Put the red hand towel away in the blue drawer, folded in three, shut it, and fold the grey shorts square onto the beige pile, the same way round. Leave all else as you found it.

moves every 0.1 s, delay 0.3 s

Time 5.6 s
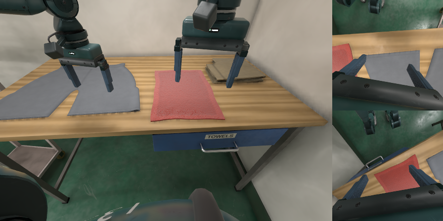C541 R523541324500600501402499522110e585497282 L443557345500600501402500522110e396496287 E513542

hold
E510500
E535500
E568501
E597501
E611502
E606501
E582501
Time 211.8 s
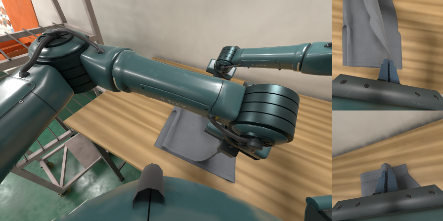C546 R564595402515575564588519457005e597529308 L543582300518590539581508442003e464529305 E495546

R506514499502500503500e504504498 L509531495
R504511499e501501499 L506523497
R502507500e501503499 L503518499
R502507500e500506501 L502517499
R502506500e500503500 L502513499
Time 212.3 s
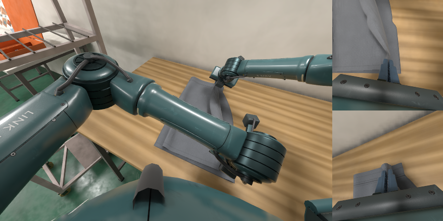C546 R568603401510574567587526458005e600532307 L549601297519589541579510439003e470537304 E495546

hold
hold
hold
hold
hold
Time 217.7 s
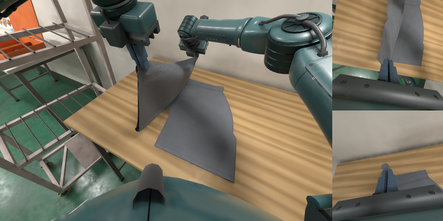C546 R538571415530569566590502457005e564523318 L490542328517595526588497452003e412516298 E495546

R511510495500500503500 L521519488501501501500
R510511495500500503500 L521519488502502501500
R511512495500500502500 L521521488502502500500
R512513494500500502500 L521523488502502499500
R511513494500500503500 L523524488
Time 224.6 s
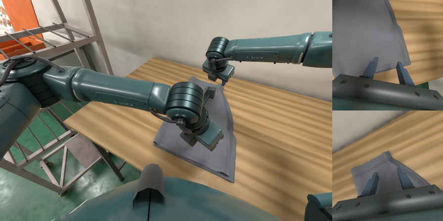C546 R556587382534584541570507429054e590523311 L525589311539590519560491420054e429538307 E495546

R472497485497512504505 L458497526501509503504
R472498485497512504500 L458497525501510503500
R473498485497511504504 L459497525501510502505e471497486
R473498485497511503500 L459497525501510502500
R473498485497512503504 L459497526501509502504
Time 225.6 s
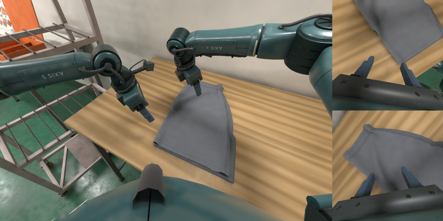C546 R527585366535592517534504406075e569523317 L482586337537593509531497405075e397538292 E495546

R474498485497511503500 L461497524501509502500
R484499491498507502500 L477499514501505502500
L492500505501502501500
hold
hold
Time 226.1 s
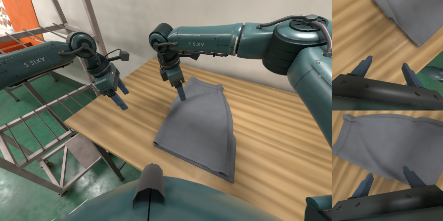C546 R513584358531595504513500401080e560525318 L460584350534594504514500401080e394538289 E495546

B500500499
B500502493
B501506481
B502511467
B503515455
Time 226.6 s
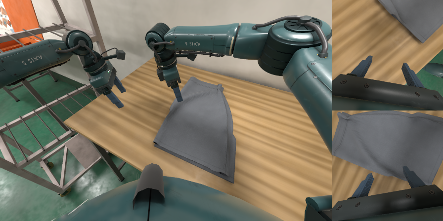C546 R513584358531595504513500401080e561525318 L459584351534594505513500401080e394538290 E495546

B504518444
B505520435
B505522429
B505524426
B505524426
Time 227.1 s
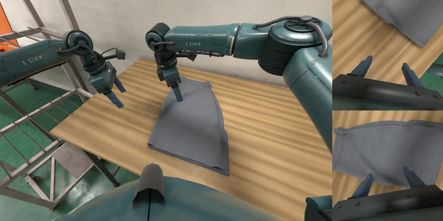C546 R513584358531595504513500401080e562525317 L459584351534594505513500401080e395538292 E495546

B505523427
R500500500 B505521432
B504519439
B504517448
B503513459
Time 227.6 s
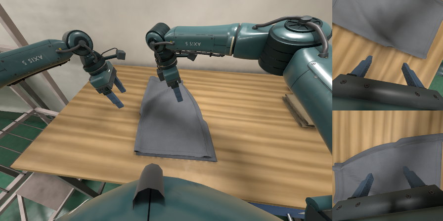C546 R513584358530595504513500401080e560525318 L459584351534594504513500401080e394538289 E495546

B502509472
B500504486
hold
hold
hold
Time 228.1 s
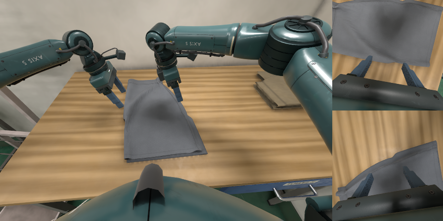C546 R513584358530595504513500401080e560525318 L459584351534594504513500401080e394538289 E495546

hold
hold
R500513500 L501513501
R499526501 L503526502
R499532502 L504531502
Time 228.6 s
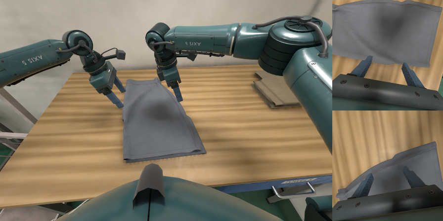C546 R513584358531595504513500401080e560525318 L459584351534594505513500401080e394538289 E495546

R499530502 L503530502
R499530501 L503530502
R499529501 L504529502
R500522501 L502521501
R500514500 L501513500
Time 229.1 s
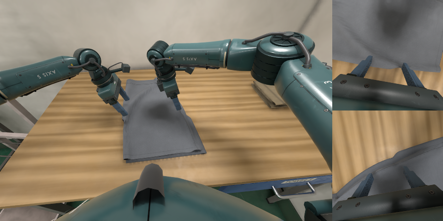C546 R512599359531595504513500401080e559533319 L461599352534594504513500401080e396545290 E495546

R500509500 L501510500
R500509500 L501510500
R500509500 L500509500
R500509500 L501508500
R500506500 L501505500
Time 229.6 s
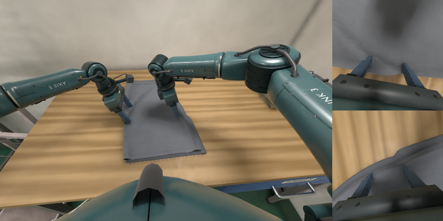C546 R512608359531595504513500401080e558537319 L462608352534594505513500401080e397549291 E495546

hold
L500502500
hold
hold
hold
R500502500500500500490 L500502500499500500490
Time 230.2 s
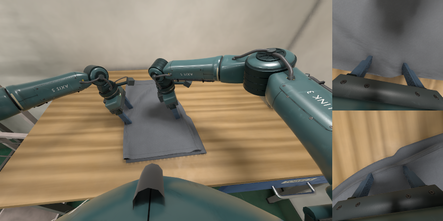C546 R512610359530595504513500401080e557539319 L462610352534594505513501401080e397550291 E495546

R500502500500500500490 L500502500499500500490
R500502500500500500490 L501502500500500500490
R500502500500500500490 L501502499500500500490
L500502499
hold
R501502500500500500490 L499502500499500500490
R501502500500500500490 L500502499499500500490
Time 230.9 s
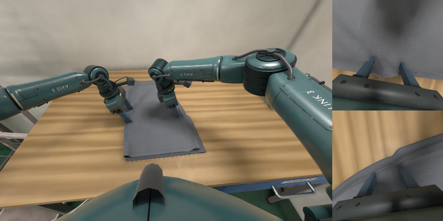C546 R512610359530595504513500401060e557539319 L462610352534594505513501401061e397550291 E495546

R500502501500500500492 L500502499499500500490
hold
R500502500
hold
hold
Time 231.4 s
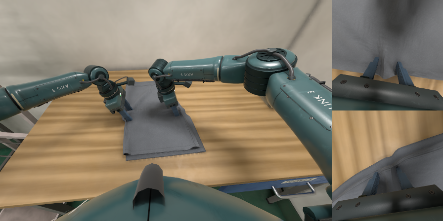C546 R512610359530595505513501401044e557539319 L462610352534594505513500401043e397550291 E495546

R500502500499500500490 L500502500500500500490
R500502500499500500490 L500502500500500500490
R500502500500500500490 L500502499499500500492
hold
hold
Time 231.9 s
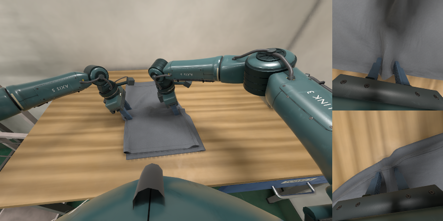C546 R512610359530595504513500401034e557539319 L462610353534594505513501401029e397550291 E495546

hold
R501502500500500500490 L500502500500500500490
R501502500500500500490 L500502500500500500490
R500502501500500500491 L499502500500500500491
R500502501500500500492 L499502500499500500492
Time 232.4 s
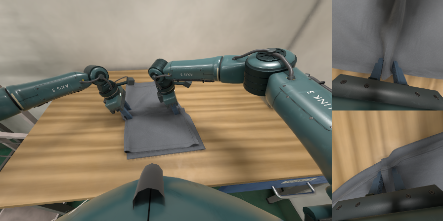C546 R512610359530595504513500401017e557539319 L462610353534594505513501401017e397550291 E495546

R500502500500500500495 L499502499499500501494
R501502500500500500494 L499502499500500501494
L500502499500500500494
hold
hold
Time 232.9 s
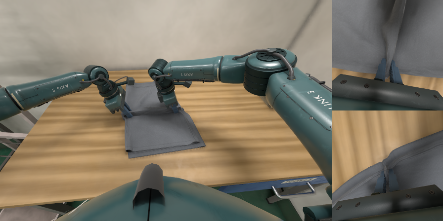C546 R512610359530595505513501401007e557539319 L462610352534594505513501401012e397550291 E495546

L499502499499500501495
hold
L499503500
hold
hold
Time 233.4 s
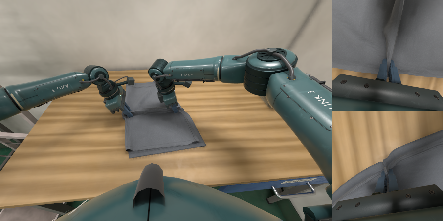C546 R512610359530595505513501401007e558539319 L462610353534594505513500401007e397550291 E495546

R501497500 L499498499
R501492500 L499493499
R501488501 L499489500
R501487501 L499488500
R500487500 L499488500
R500487500 L499487500
R501483500 L499483500
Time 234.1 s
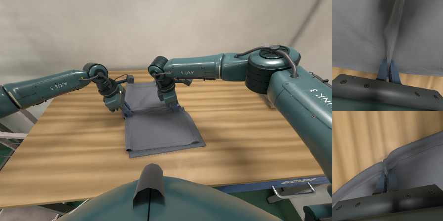C546 R512606359530595505513501401007e558536319 L462606352534594505513500401007e397548291 E495546

R501479499 L499479499
R500477499 L500477499
R501477499 L500477499
R501477499 L499477499
R501477499 L499477498
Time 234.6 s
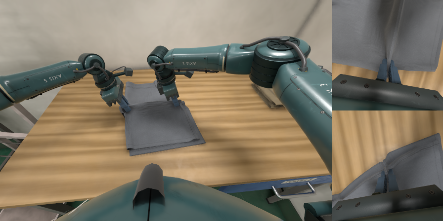C546 R512596358530595505513501401007e559531319 L462596352534594505513500401007e396544291 E495546

R500476499 L499477498e498487499
R500478498 L499478499e499487500
R501487499 L500486499
R501496500
hold
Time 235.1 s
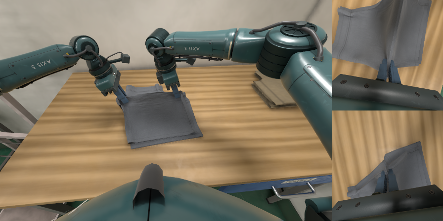C546 R512584358530595505513501401007e560525318 L462584351534594505513500401007e396538291 E495546

hold
hold
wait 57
R500498500 L499498500
R500492500e499491500 L499492500e500492500
R500484500e499482500 L499484500e500483500
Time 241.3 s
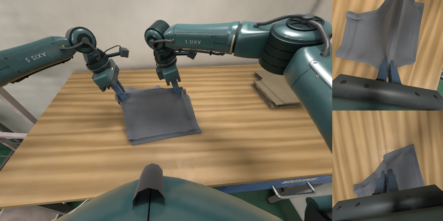C546 R512583358530595504513500401007e561524318 L462582351534594504513500401007e396537291 E495546

R501479500e499478500 L500478500e500478500
R501479500e500480500 L500478500e500480500
R501482500e500482500 L499482500e500482500
R500490500e499487501 L499490500e499487500
hold
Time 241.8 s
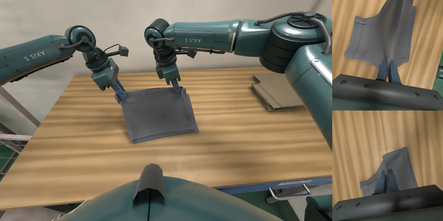C546 R512581358530595505513501401007e560523318 L462581351534594505513500401007e396537291 E495546

hold
R501501500
hold
hold
hold
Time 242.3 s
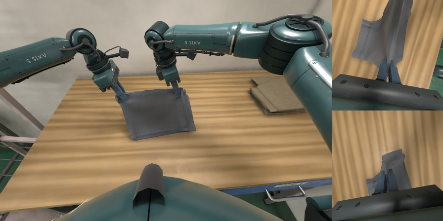C546 R512583358530595505513501401007e560524318 L462583351534594504513500401007e396538291 E495546

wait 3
R500483500 L500483500
R500467500 L500467500
R500462501 L500461500
R500466503500498499500e494475493 L500466500500498500500
R499471511502493499500 L500471499500493500500
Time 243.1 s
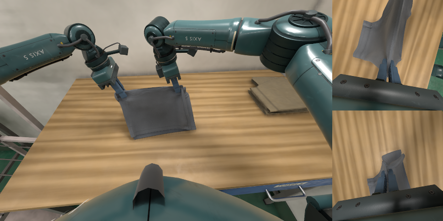C546 R512576357530595505513500401007e560521317 L462576351534594504513500401007e396535291 E495546

R497474518504489498500 L501475497500488500500
R496479521505486498500 L502479497500485500500
R496482523506486498500 L503482498500485500500
R496487523506486499500 L504486498500485500500
R495491522506486499500 L504490498500485500500
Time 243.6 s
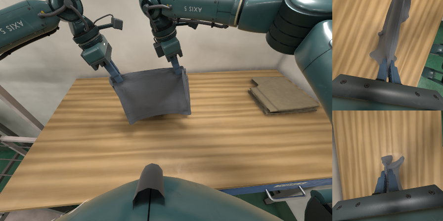C546 R511560365531594515530506405007e556512315 L463560350533594511531500405007e396528290 E495546

R494495521506485499500 L505494498499485500500
R493497521506485500500 L505497498499485500500
R493499521506486501500 L506499498500485500500
R492500521507486501500 L507500499500485500500
R492500520507486501500 L507499499500485500500e504491501
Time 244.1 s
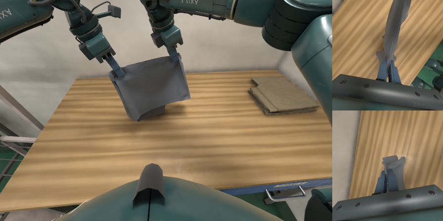C546 R508557376526591531552514416007e554511314 L466556349530594518554499416007e396524290 E495546

R491500519506486501500 L508499499500485500500
R490500519506486501500 L509499500500485500500
R490500519506486502500 L509500501499485500500
R490500518506486502500 L509500501499485500500
R490500517506486502500 L510499502500485500500
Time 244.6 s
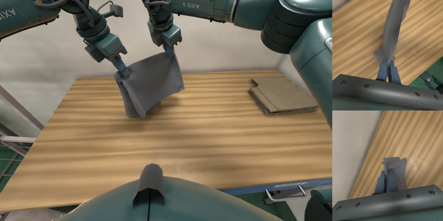C546 R502557388512587548573525437006e554513315 L470556349523594526577498436007e398521290 E495546

R489500516505486503500 L511499502500485500500
R488500516505486503500 L511499503500485500500
R488500516506485503500 L511500504500485500500
R487500515505485504500 L511500504500485500500
R487500514505486504500 L512499505500484500500
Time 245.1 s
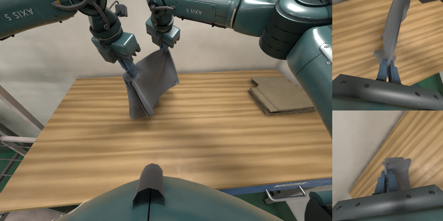C546 R497557396496583556584533458006e556516316 L475556350517594530591498458006e404518294 E495546

R486500513505486504500 L512499506500484500500
R487500512504486505500 L512499506500485500500
R486500512504486505500 L512499507500485500500
R486500511504486505500 L513499508500485500500
R486500510504485505500 L513500509500485499500
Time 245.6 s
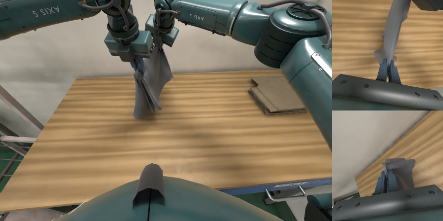C546 R489557403474577559589542484006e556521317 L482556353508594534599497485006e413515298 E495546

R486500509503485505500 L512500509500485499500
R487500508503487505500 L511499509500486500500
R491500505502492504500 L507499505500492500500
L503499501500497500500
hold
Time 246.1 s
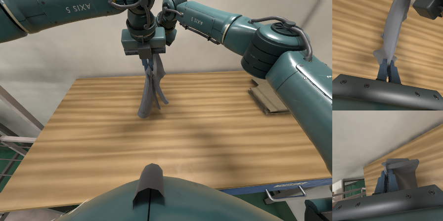C546 R482557408453570554586550510006e552528318 L488556358499594534599497513006e424513301 E495546

hold
R501499500501500500500
hold
hold
hold
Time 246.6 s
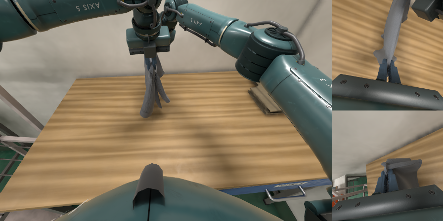C546 R481557408451569553585551512006e551529318 L489556359498594534599497515006e426513302 E495546

hold
hold
hold
hold
hold
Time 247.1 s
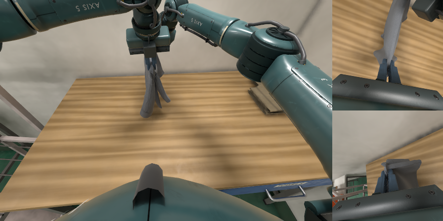C546 R482557408451569553585551512006e551529318 L489556359498594534599497515006e426513302 E495546

hold
hold
hold
hold
hold
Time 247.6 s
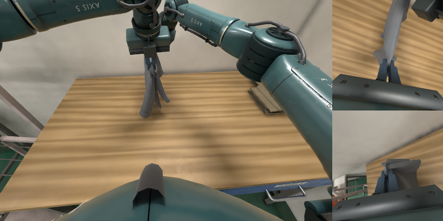C546 R481557408451569553585551512006e551529318 L489556359498594534599497515006e426513302 E495546

hold
hold
hold
hold
hold
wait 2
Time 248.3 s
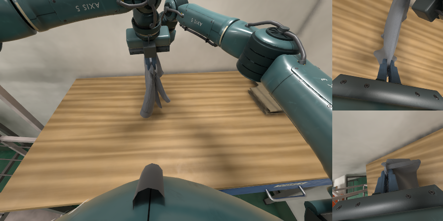C546 R481557408451569553585551512006e551529318 L489556359498594534599497515006e426513302 E495546

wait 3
Re500494500
Re499487499
Re498485499
Re498486498
Re498488498
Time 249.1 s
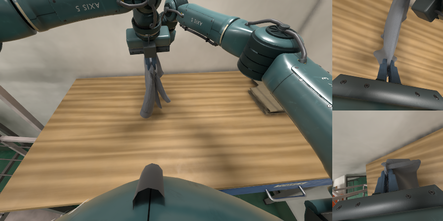C546 R481557408451569553585551512006e551526318 L489556359498594534599497515006e426513302 E495546

R499499500e496489497
Re494488497
R500499501e494489497
Re495490496
R500499500e494490496
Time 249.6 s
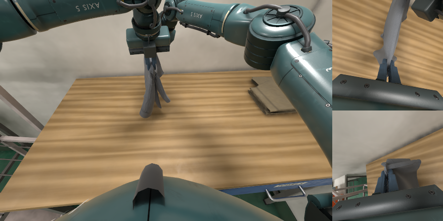C546 R481557408451569553585551512006e549520316 L489556359498594534599497515006e426513302 E495546

Re493490496
hold
R500499500
hold
hold
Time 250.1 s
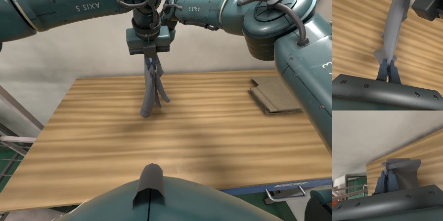C546 R481557408451569553585551512006e546515315 L489556359498594534599497515006e426513302 E495546

hold
B500499500
B500496500
B500492500
B501488500
B501484500
B501480499
B501477499
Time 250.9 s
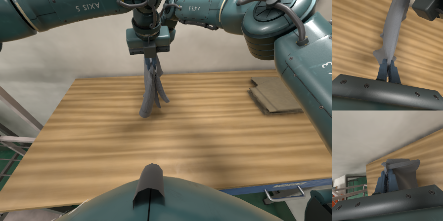C546 R481557408451569553585551512006e546515315 L489556359498594534599497515006e426513302 E495546

B502474499
B502471499
B502469499
B502467499
B502465499
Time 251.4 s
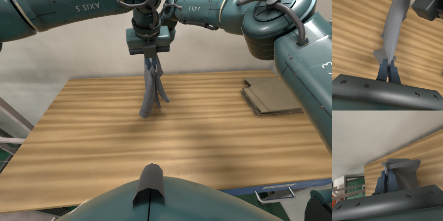C546 R481557408451569553585551512006e548515315 L489556359498594534599497515006e427513302 E495546

B502463499
B502462499
B502462499
B502462499
B502462499
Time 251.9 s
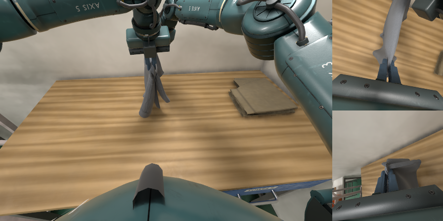C546 R481557408451569553585551512006e548515315 L489556359498594534599497515006e428513302 E495546

B502462499
B502463499
B502465499
B502467499
B501469499
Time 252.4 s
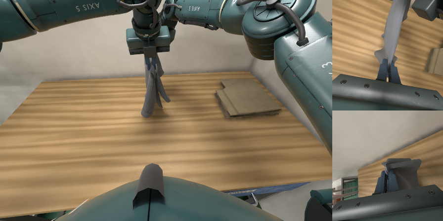C546 R481557408451569553585551512006e548515315 L489556359498594534599497515006e428513302 E495546

B501471499
B501474499
B502477499
B501481500
B501485500
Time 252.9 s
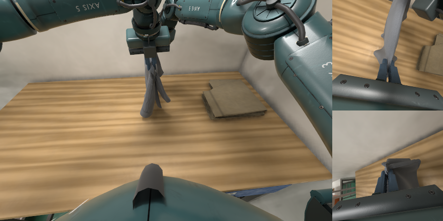C546 R481557408451569553585551512006e546515315 L489556359498594534599497515006e425513302 E495546

B501488500
B501492499
B500496500
hold
B500499500
